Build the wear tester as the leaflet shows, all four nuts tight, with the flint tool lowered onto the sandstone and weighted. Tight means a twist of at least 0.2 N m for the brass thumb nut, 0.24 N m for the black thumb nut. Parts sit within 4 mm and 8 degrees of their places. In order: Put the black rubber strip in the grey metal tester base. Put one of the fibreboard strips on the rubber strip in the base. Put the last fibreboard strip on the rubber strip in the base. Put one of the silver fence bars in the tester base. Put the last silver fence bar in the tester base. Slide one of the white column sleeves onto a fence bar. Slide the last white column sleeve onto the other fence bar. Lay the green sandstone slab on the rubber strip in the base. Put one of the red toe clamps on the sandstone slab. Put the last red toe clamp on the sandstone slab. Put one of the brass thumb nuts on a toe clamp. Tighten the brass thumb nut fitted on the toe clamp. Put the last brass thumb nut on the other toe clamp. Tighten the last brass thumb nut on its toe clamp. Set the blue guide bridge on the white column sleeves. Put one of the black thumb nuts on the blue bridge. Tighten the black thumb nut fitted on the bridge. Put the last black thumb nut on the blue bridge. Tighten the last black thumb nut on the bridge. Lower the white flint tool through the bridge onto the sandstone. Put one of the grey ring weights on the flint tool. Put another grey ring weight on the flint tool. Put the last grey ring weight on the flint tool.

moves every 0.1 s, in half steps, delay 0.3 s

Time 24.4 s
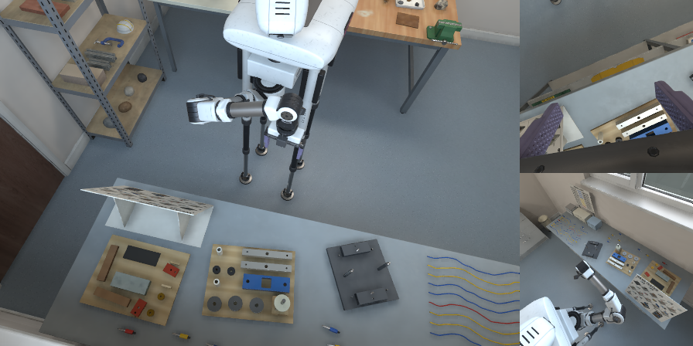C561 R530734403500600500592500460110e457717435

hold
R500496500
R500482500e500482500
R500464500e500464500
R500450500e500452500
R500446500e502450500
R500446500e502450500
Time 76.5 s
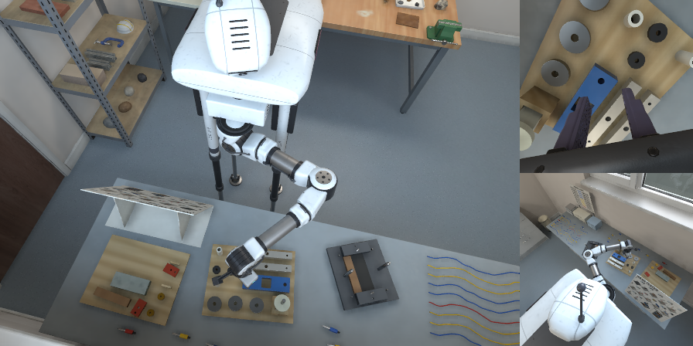C561 R491786305499600501436499577038e559728365

R361504480500538502500e394504428
R361502480498538502500
R361502480498538500500
R363504480500538500500
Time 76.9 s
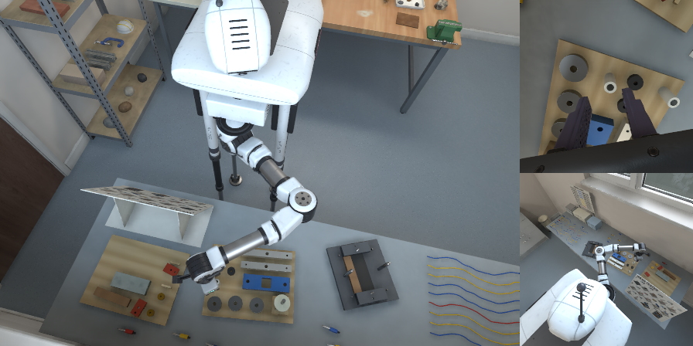C561 R462786301500600501459499591038e540729347

R363504480500538500500
R362504478498538502500
R362502478498538502500
R364502478498538502500
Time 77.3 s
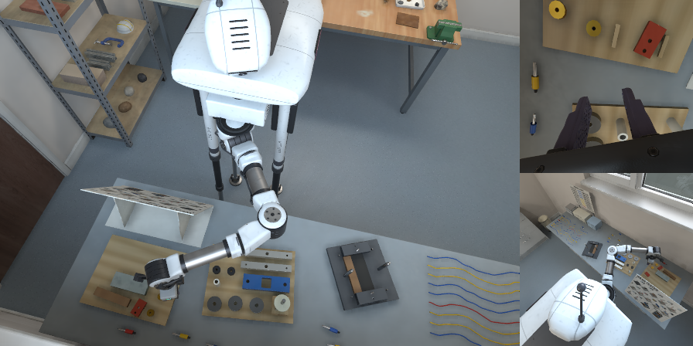C561 R433787297500600501485499599038e516730335

R369502481498536500500
R386502481498532500500
R409502485500526502500
R439502488500518502500
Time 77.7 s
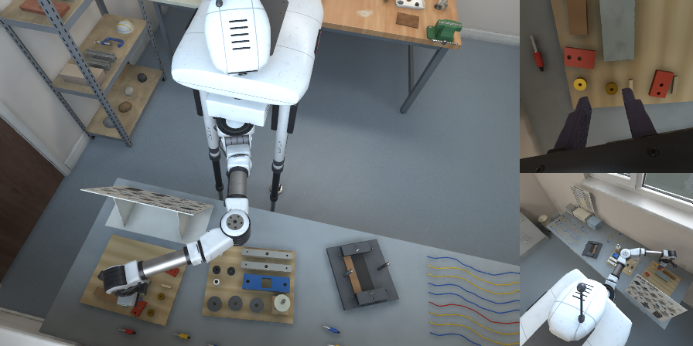C561 R405787293500600501513499599038e487731330

R465500492498510502500
hold
hold
hold
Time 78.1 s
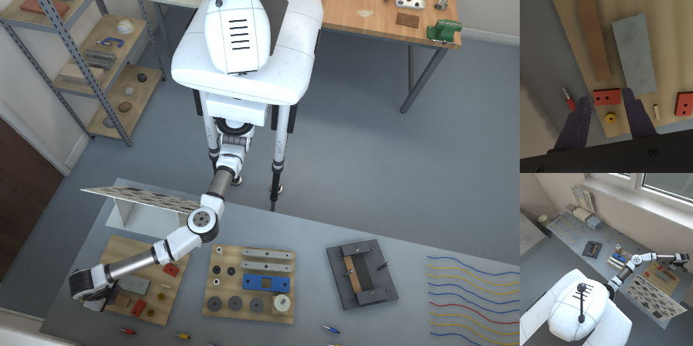C561 R385788290500600501532499595038e465732334

R500500498
hold
Re498482502
Re495464503
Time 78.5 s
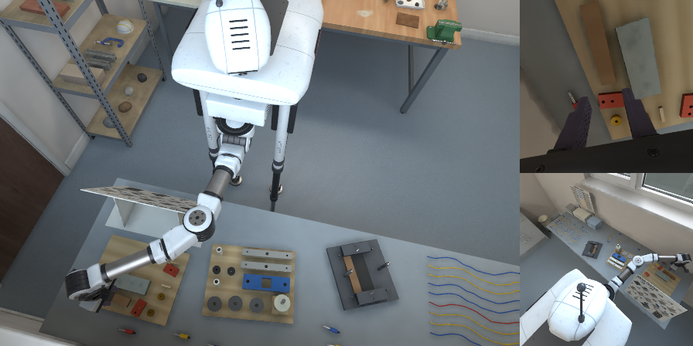C561 R383788290499600500533500594038e463732334

Re493456505
Re492452509
Re488454510
Re486452514
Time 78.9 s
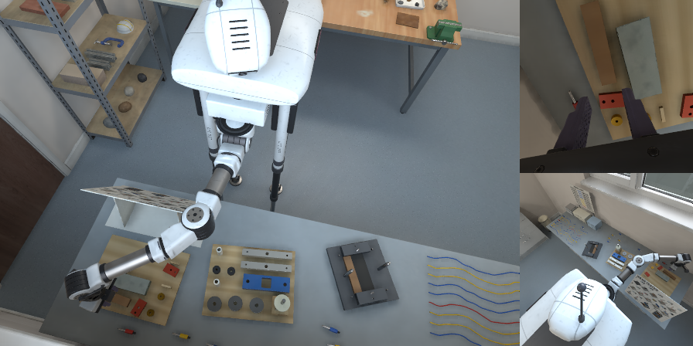C561 R383788290499600500533500594038e462728334

R500498500e481454515
Re479458517
Re479462519
Re476464520
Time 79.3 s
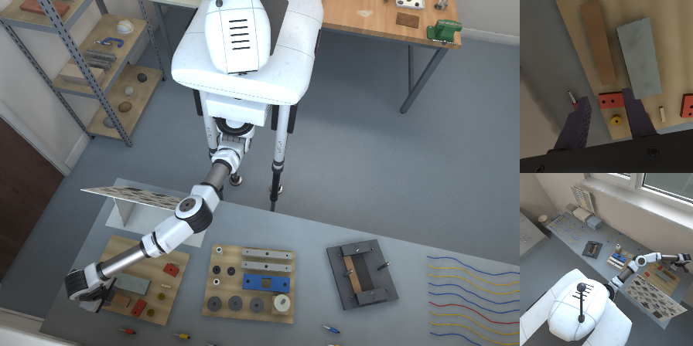C561 R383788290499600500533500594038e460719337

R500498500e474464522
R500498498e474472520
Re484484514
hold
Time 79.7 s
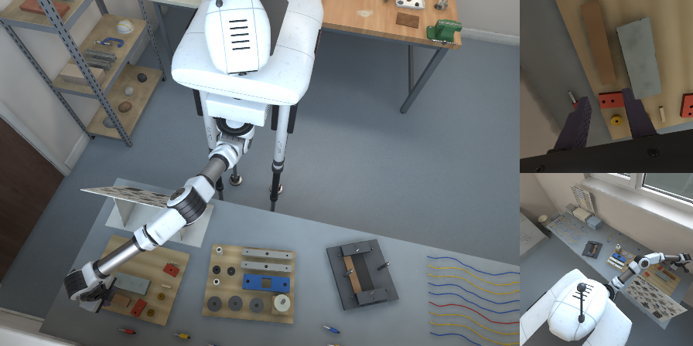C561 R383788290499600500533500594038e456710341

hold
R500504500500500500504
R502526500e506518489
R504552501e511536480
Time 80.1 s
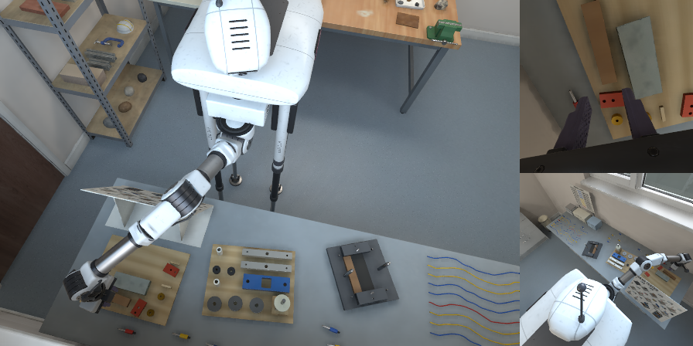C561 R383788289499600500533500594038e453707344

R506576499e517556472
R506586499e517568470
R506588499e516572474
R504582499500500500500e511570482
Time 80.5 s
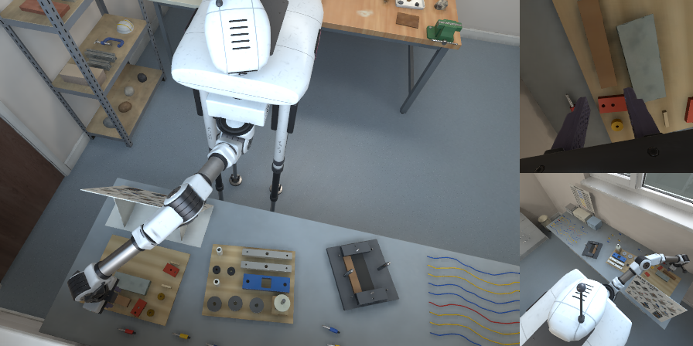C561 R384795289500600500533500594042e454710342

R502566498
R500544500
R500522502500500500500
R500506500
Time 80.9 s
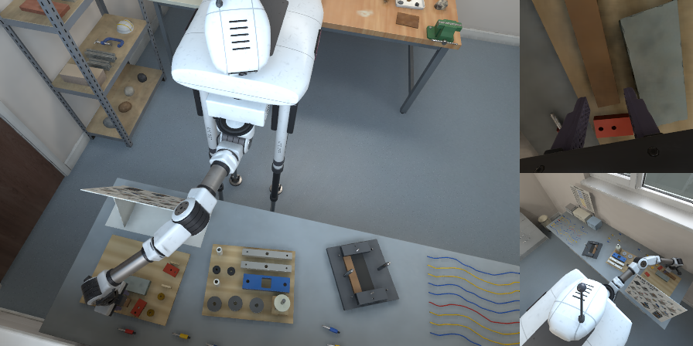C561 R385812289500600500533500594042e457724337

hold
R500500500500500500460
R500500500500500500460
R500500500500500500460
hold
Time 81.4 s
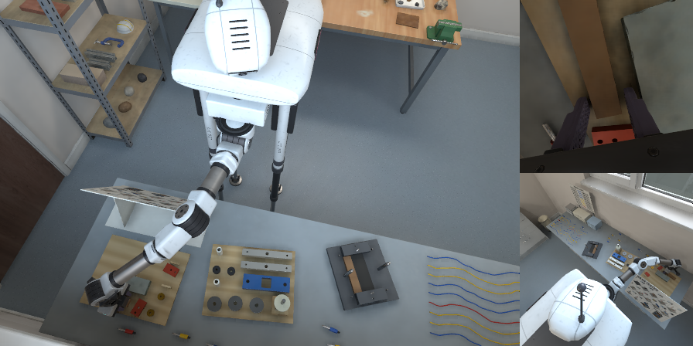C561 R385817289500600501533500595042e457729336

hold
R500500500500500500470
R500496500
R500478500
R500454500
